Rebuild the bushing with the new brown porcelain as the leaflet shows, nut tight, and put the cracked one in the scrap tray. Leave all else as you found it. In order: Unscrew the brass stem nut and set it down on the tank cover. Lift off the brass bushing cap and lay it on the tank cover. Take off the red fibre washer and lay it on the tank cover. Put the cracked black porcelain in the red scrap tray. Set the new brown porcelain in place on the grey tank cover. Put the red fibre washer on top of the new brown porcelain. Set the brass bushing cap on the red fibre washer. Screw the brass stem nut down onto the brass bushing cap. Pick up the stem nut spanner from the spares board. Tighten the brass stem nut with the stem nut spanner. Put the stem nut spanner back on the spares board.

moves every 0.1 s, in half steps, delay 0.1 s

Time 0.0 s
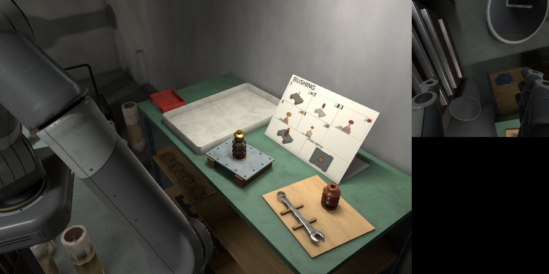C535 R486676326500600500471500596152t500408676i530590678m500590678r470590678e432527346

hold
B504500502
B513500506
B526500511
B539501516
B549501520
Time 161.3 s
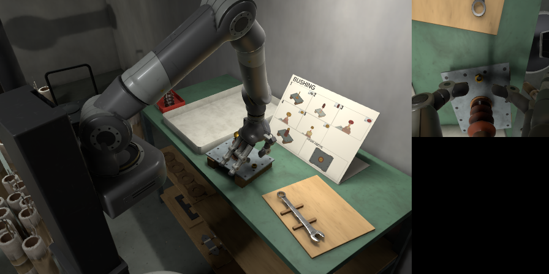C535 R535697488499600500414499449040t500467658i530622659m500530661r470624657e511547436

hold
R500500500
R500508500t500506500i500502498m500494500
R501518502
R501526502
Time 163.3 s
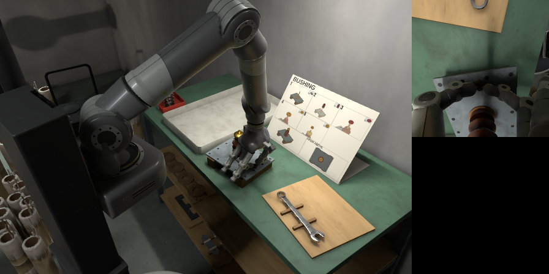C535 R536705489500600500414500450012t500480658i530620661m500515661r470622660e514553440

Rt500503498i500499501m500494496r500498502
Ri500496503r500494505
Rt500505498i500494505m500492497r500492506
Ri500493505r500492506
Ri500492506r500492505
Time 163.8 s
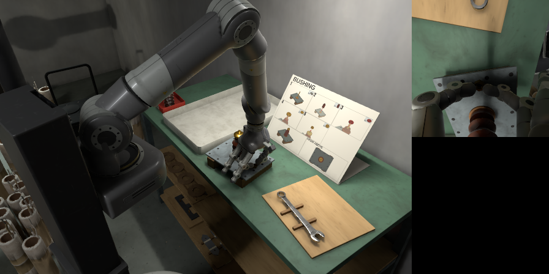C535 R536705489500600500414500450012t500480658i530616665m500515660r470617664e514553440

Rm500492496r500492505
R500496500i500495503r500492505
R500484500i500499501r500492505
R500462500r500492504
R500440500i500498501
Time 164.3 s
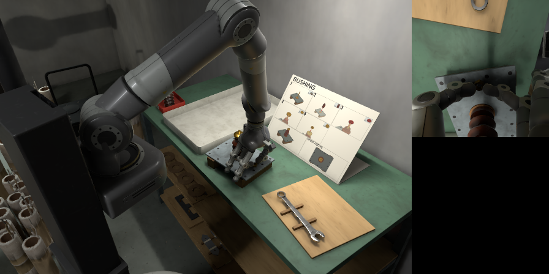C535 R536702489500600500414500450011t500480658i530608670m500514660r470603673e514551439

R500420500i500498501r500496502
R500408500500502500500r500495502
R497402499i500497501
R498400501500504500500
R489416515499506503500i500496502
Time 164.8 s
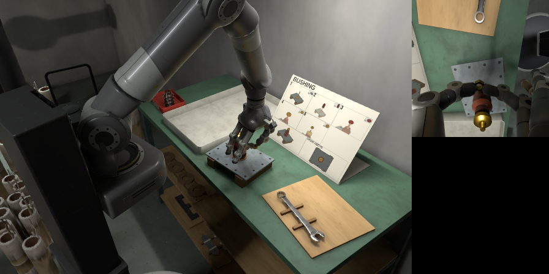C535 R535681489501600500413501450011t500480658i530605672m500514660r470595676e505537431

R473444536499508503500i500494503
R461472554498506501500
R455492561500506500500
R458502557500506500500t500506497i500497501
R464508546500506500500
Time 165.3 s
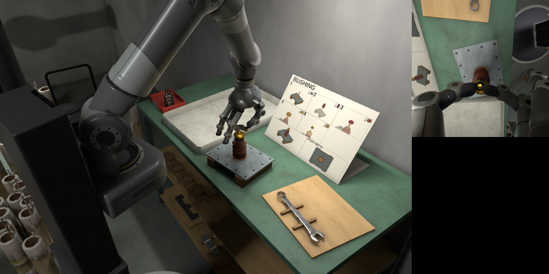C535 R526668501501600500410501456011t500480658i530597675m500514660r470595676e497530434

R476514533501506502500
R489520515501506502500
R497518503500504500500
hold
hold
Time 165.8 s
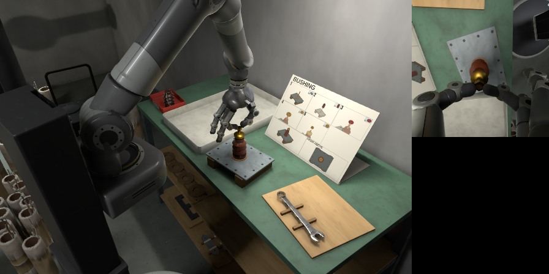C535 R522672506500600500408500461011t500480658i530595676m500514660r470595676e498533440

R500500500
hold
hold
R500502500
R500506500
R502508499
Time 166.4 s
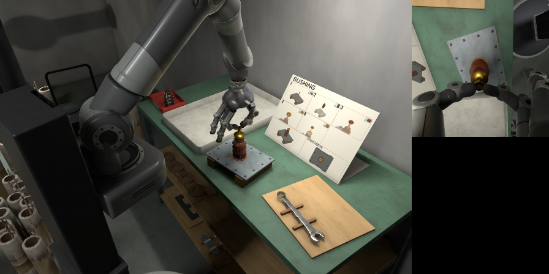C535 R522672506500600500408500461011t500480658i530595676m500514660r470595676e498533441

R502508499
R500506500
R498506501
hold
R500502500500508500500
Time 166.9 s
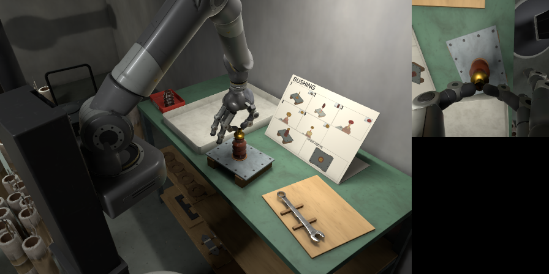C535 R522674507500600500408500461011t500480658i530595676m500515660r470595676e498534441

R500502500500546500500
R501502502500586500500
R501502502500602500500
R501502502500604500500
R503502501500604500500
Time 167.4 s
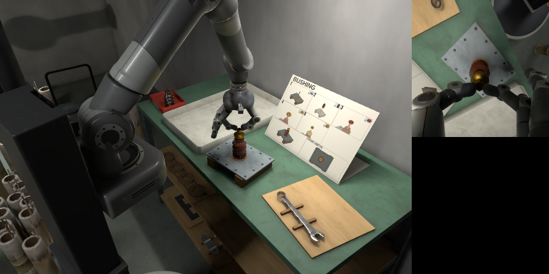C535 R522674507500600500401500514011t500480658i530595676m500515660r470595676e495533445

R503502501500606500500
R501502502500606500500
R501502502500604500500
R503502501500604500500
R503502501500604500500
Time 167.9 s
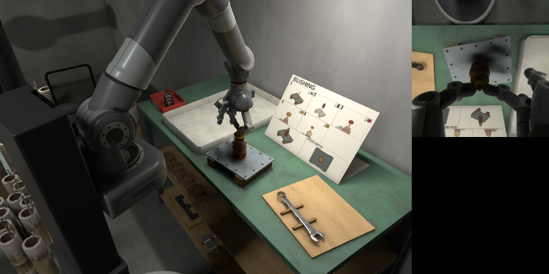C535 R522674507500600500459500591011t500480658i530595676m500515660r470595676e488531452

R503502501500604500500
R502502499500604500500
R502502499500604500500
R502502499499604498500
R502502499499604498500
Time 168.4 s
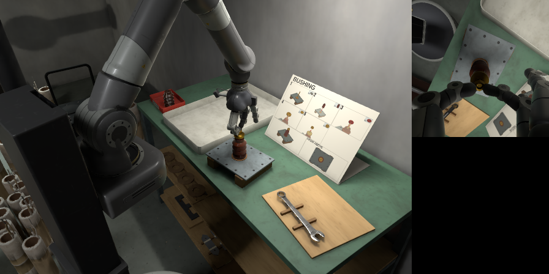C535 R523674507500600500556500583011t500480658i530595676m500515660r470595676e481530459

R502502499500604500500
R501502497500604500500
R501502497500604500500
R501502497500604500500
R501502497500604500500
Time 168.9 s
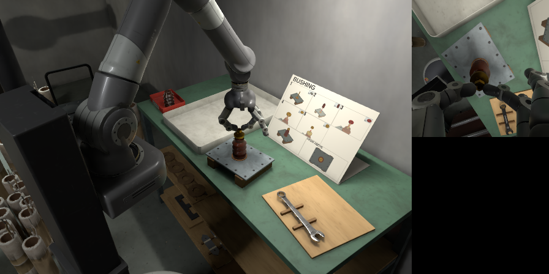C535 R523674507500600500600500507011t500480658i530595676m500515660r470595676e473530466

R501502497499604498500
R499502498499604498500
R499502498500604500500
R499502498500604500500
R499502498498604501500
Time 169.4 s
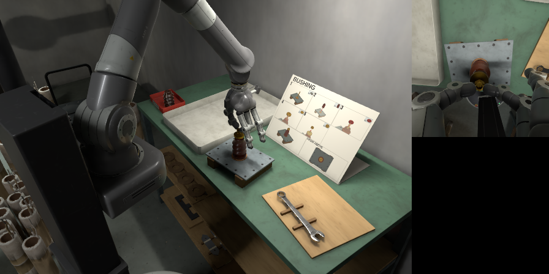C535 R523674506500600501559500419011t500480658i530595676m500515660r470595676e464533474

R499502498498604501500
R500502500500602500500
R500502500500602500500
R500502500500604500500
R498502501498604501500
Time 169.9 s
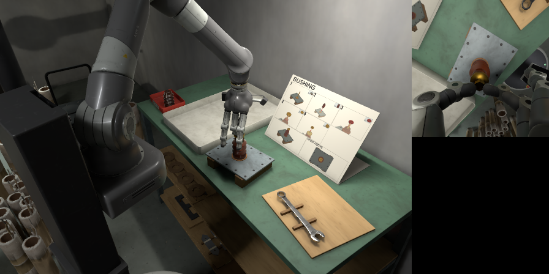C535 R522674506500600501454500411011t500480658i530595676m500515660r470595676e454538483

R499502503498602501500
R499502503500594500500
R500502500499558498500
R500502500500520500500
hold
